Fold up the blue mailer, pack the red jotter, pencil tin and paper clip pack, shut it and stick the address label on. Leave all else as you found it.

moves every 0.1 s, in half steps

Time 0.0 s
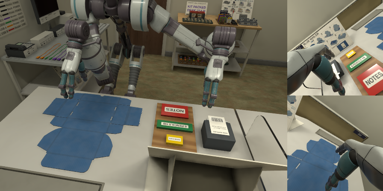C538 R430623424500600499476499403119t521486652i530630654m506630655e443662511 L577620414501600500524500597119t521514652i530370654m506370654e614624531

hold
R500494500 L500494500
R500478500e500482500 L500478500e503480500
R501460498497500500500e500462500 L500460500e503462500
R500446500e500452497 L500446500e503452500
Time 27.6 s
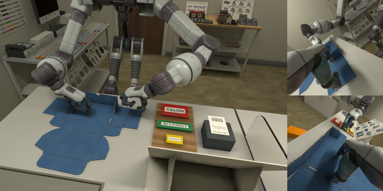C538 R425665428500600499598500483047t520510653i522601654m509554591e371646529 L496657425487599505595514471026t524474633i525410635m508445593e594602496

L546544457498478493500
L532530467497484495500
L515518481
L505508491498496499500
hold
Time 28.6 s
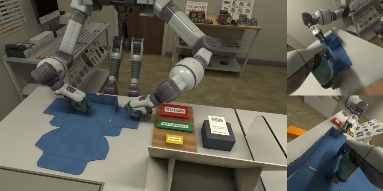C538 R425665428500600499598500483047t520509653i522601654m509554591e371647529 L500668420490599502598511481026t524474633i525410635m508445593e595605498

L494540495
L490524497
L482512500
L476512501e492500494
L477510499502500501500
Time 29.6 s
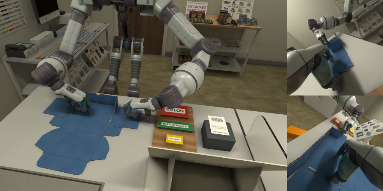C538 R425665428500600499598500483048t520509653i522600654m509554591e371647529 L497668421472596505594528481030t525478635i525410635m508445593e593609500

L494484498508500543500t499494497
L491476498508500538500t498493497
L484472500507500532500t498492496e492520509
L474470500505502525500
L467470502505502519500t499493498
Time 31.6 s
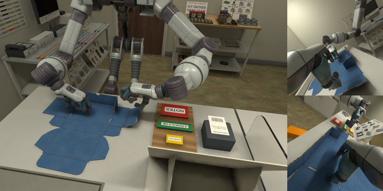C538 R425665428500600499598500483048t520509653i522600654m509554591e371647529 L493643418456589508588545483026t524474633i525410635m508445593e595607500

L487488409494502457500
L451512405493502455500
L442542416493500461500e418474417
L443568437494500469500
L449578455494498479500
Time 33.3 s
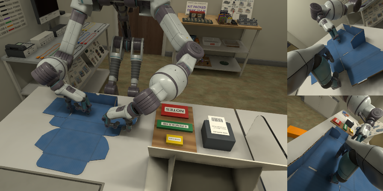C538 R425665428500600499598500483048t520509653i522600654m509554591e371647529 L477666398490599502598510481026t524474633i525410635m508445593e569606478

L490548500e489512501
L493536496
L490520497
L484512500
L479510501
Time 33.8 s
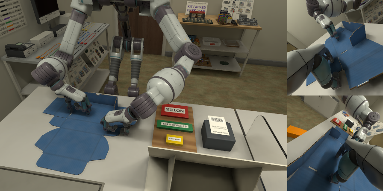C538 R425665428500600499598500483048t520509653i522600654m509554591e371647529 L475671398490600501598510481026t524474633i525410635m508445593e566608478

L479510501502500501500t500500501
L482506500502500507500
L484502500504500514500
L489500501505502525500t500497499
L490496500508502535500t500496498
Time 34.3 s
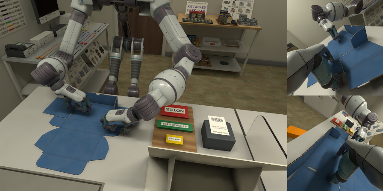C538 R425665428500600499598500483048t520508653i522599654m509554591e371647529 L474669399478598504596522481030t524478635i525410635m508445593e566610480

L493490499508500540500t500494497
L490484500510500542500t500493497e493532518
L486478501508502538500t500492496e490524512
L480474502507502532500t501492496
L472472503505500525500t502492497
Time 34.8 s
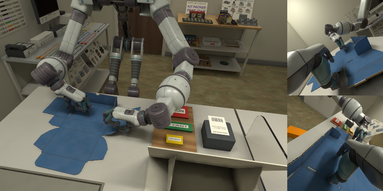C538 R425665428500600499598500482049t521507653i522598654m509554591e371647529 L472660399449585509584552483026t522474631i525410635m508445593e565616484

L465476505506500518500
L462482505t503496500
L469490503t504498502
L503498497499502494500t504501504
L536510491498500483500t504503505
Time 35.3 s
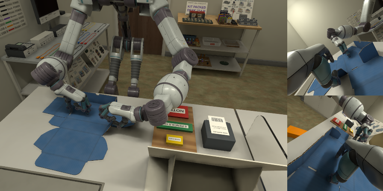C538 R424665428500600499598500482048t521508653i522599654m509554591e371647529 L469655400448585510583553483021t525469631i525410635m508445593e564617484

L543540489494500472500t502504504e525472495
L525564492494500466500t499504501e510478490
L486552499497500482500t498503500e491498492
L451520503500500503500e477516497
L437486508505500519500t499501500e475522502
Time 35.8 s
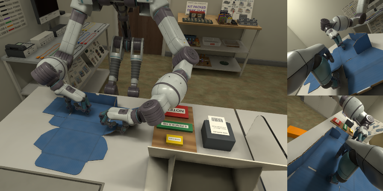C538 R425665428500600499598500482049t521507653i522599654m509554591e371647529 L468664400459591508589542482026t525474633i525410635m508445593e565615482

L436462509507500526500e476522504
L427468510503500513500e477512497
L416490511499500492500e474498484
L413518511496500471500e470480470
L426538509492500457500
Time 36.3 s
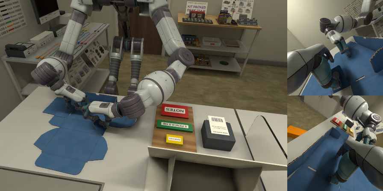C538 R425665428500600499598500482049t521507653i522599654m509554591e371647529 L448661404464593507591537482026t524474634i525410635m508445593e558615479

L447548505491500454500
L467546502491500461500t499500499
L486530499495500478500
L498510496500500497500
L518482491503500521500
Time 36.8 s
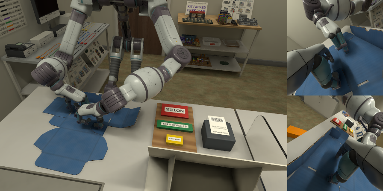C538 R425665428500600499598500482049t521507653i522599654m509554591e371647529 L443667405483599503597517480026t524474632i525410635m508445593e551610473

L539464488510500542500t500500501
L565460484511500553500e544536544
R500536500 L582462479511498553500e541534544
R500522497501502498500 L582456479507498532500e540510527
R498504496501506498500 L566448482502500507500e539480506
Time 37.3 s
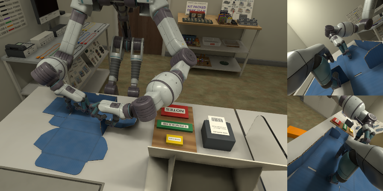C538 R424665427500600500598500481049t521507653i522600654m509554591e371647529 L459653401450586509585551484026t524474633i525410635m508445593e562617482

R498486493500508500500 L533436488497502482500e535448482
R498472493500506500500 L504436498495500468500e524434468
R498474496i500502500m500500502 L492456504496500473500
R499490502 L496482502
R502500501500502500500 L500502500501500496500
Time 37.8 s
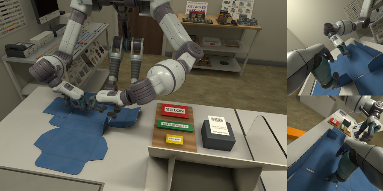C538 R424660427500600500598500478050t521510654i522606654m509554593e371646528 L462643401466594506592535482026t524474633i525410635m508445593e568605478

L501502498
hold
hold
hold
hold
hold
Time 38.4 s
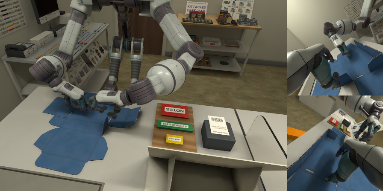C538 R424660426500600500597500477050t521510654i522607654m509554593e371646528 L462643401467594506592534482026t524474633i525410635m508445593e568605477

hold
R500502500 L500500503
R500504500 L502500504
hold
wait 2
R500500500e493496499
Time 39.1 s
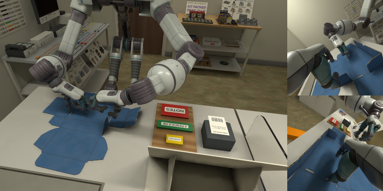C538 R424661426500600500597500477050t521510654i522607654m509554593e371646528 L462643401467594506592534482026t524474633i525410635m508445593e568605478

Re463480498
Re437466495
Re428458493
R498500499e431456493
Re435452491 L500500500
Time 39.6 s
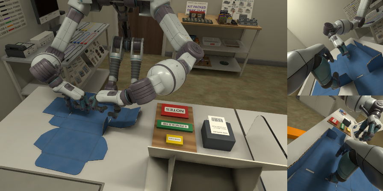C538 R424661426499600500597501477050t521510654i522607654m509554593e356637526 L462643401467594507592534482026t524474633i525410635m508445593e568605478

Re438450490
Re441446490
Re445446488
Re450446488
hold
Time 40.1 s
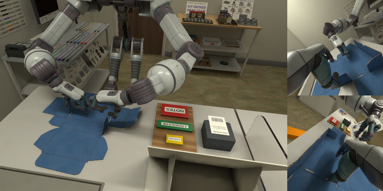C538 R424661426499600500597501477050t521510654i522607654m509554593e342623523 L462643401467594507592534482026t524474633i525410635m508445593e568605478

Re488484498
hold
R498498499
hold
R500498500i500498500 L499500502t501501500i500499500
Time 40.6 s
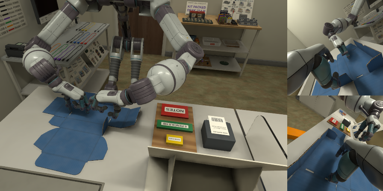C538 R424661426500600500597500477050t521510654i522607654m509554593e340621523 L462643401467594507592534482026t524474633i525410635m508445593e568605478

R499476502t500502499i500494495 L494496523498502490500t500504503i499496503
R497446503t501505495i501491490 L487492554495502478500t497507509i498495507
R493426518500500497500t502509487i502491484 L479490576493502471500t496509514i497490514
R490424541499498494500t502511482i502491486 L473492586494502469500t498509515i498490516
R484446567498494490500t501508485i501497492 L463500586494502472500t500509511i499492511e509476492
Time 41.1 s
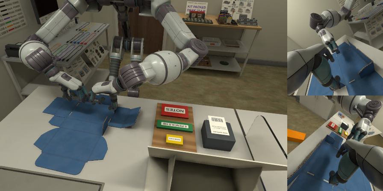C538 R423647431502600499597498478033t524520642i524594639m509554593e336617524 L459642415485599503597515480042t521484647i521398650m508445593e573600478

R479470586497490487500i501497496 L454514578496502476500t502506506i500495505e496486489
R478488596499488486500t500502498i500501500 L455534564498500483500i500498501e486504491
R481494598500486484500t501507499i501494499m500500498 L461550551499500489500t502501500e483518499
R494508599501486486500t500501499i500499500m499500500 L477562531t501501500e486524504
R504520596500486487500t500502500i500497499 L493564512t499501500
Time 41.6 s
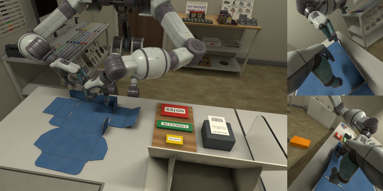C538 R419643455514599497598486488023t524528634i525589635m509554592e323618544 L449652431500600500598500479050t523490653i521393655m508445593e570601477

R513540588500486487500t500499500i500501500m500500501 L500560503
R515552577501486486500t500499500i500501500 L500548500
R508560550503488487500 L498544499
R499560520503492487500e505516532 L500542497
R497544503500496490500 L500542500
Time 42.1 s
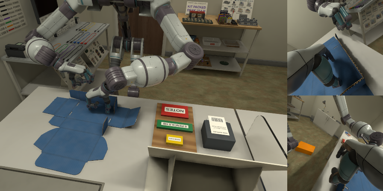C538 R422656472526597500597474499026t524526633i525590635m509554593e320623560 L449665431500600500598500479051t522491654i521393655m508445593e569607480

R498520499 L500536500
R500508500 L503540500500500500500t499499500
Lt499498500
L504542498t499497500
hold
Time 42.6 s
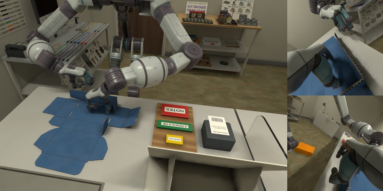C538 R422658473528596499596472500026t524526633i525590635m509554593e321624561 L449665431500600499598500479053t522493653i521394654m508445593e568608479

Lt498496500i500498501
hold
R498502493 Lt498495500
hold
Li501498500
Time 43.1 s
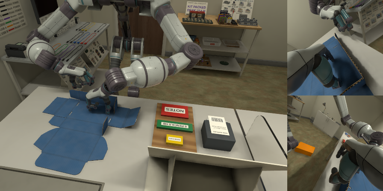C538 R422658472527596499596473500026t524526633i525590635m509554593e321624561 L449665431499600500598501480052t522492653i521394655m508445593e568608480

Lt498494501
hold
R498502490 Li501498500
hold
Lt498494500
R499504494
Lt497493500
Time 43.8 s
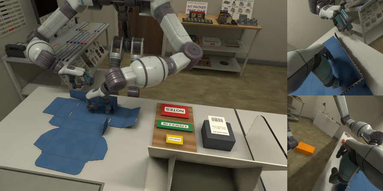C538 R422658472527596499596473500026t524526633i525590635m509554593e321624560 L449665431500600499598500480052t522492653i521393654m508445593e568608479

R498504493501498498500 L503542500
R489504475502492501500 Li501498501
R477506453502486501500 Lt497493500
R471506437502480501500 Li501498501
R474508437500478503500 Lt497493500
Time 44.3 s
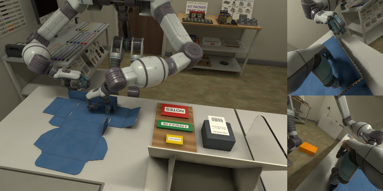C538 R417658463527596503596473511026t524526633i525590635m509554593e324624552 L449665431500600499598500480052t522491653i521393655m508445593e568608480

R484506440501470506500
R499506448499460507500 Lt497493500
R526500456498464509500
R548496467498478509500 Lt497492500
R560498477499492507500
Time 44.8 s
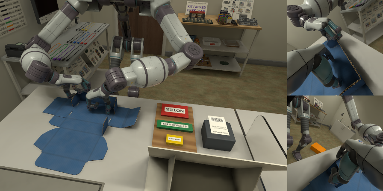C538 R422658453520598508591478536027t525525634i525590635m509554593e335624532 L449665431500600500598500480052t522491653i521393655m508445593e568608480

R565504484499500504500t499501499
R564510485499506504500
R558512486500508503500t499502499e522508482 Li501499500
R536510491
R508506494
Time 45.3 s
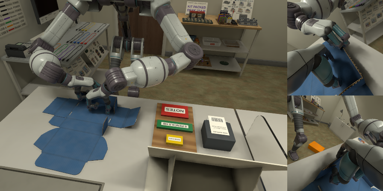C538 R435659451518598507593481532025t523526633i525590635m509554593e342626525 L449665431500600499598500480052t522491653i521393655m508445593e568608480

R473504498500496497500 Lt496492500
R443502503500492497500
R424490505t501500500
R418478505501500498500
R420466499501512498500 Li501500500
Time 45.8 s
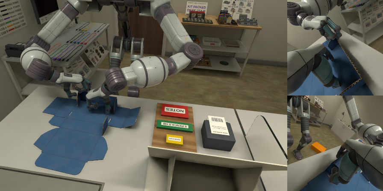C538 R419656453519598506592480535025t524527633i525591635m509554593e335623531 L449665431500600499598500480052t522491653i521393655m508445593e568608480

R427460492502524501500
R423472486502532504500
R417492481502536504500e448474551 Li501501501
R415510477500536503500
R417524475501534506500 Lt496491501
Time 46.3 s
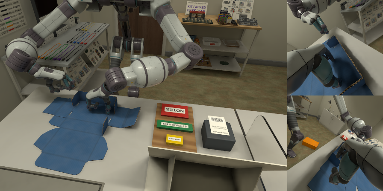C538 R398651449517599501598483505025t524527633i525590635m509554593e322616543 L449665431500600499598500480052t521491653i521393655m508445593e568608480

R421538474501532508500
R428546472501530508500
R436546474499526507500 Lt497495500
R447538477499522507500 Lt499493499i500506500m500500499
R467526486499514504500 Lt500487499i501513500m500501496
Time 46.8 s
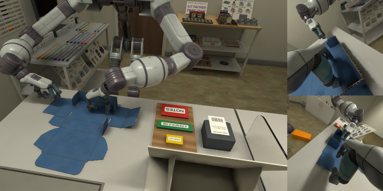C538 R381661444511599498598489481025t524527633i525590635m509554593e317615551 L449665431500600499598500480052t521492653i521394654m508445592e568608479

R486514491 Lt501481499i502518499
Lt501484500i502514500m500500496
R499504494 Lt500487500i501510500m500500496
Lt500490500i501506500m500500496
Lt500493500i501504500m500500496
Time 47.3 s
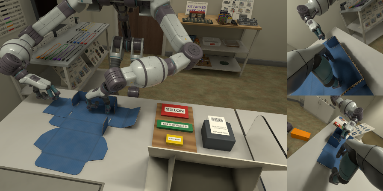C538 R380661444510599497597489480025t524527633i525590635m509554593e317615552 L449665431500600499598500479051t522492653i521395654m508446586e568608479

Lt500494500i501503500m500500496
Lt500495500i501502500m500499498
Lt500496501m500500501
Li500501501m500500503
Lt499497500m500500504
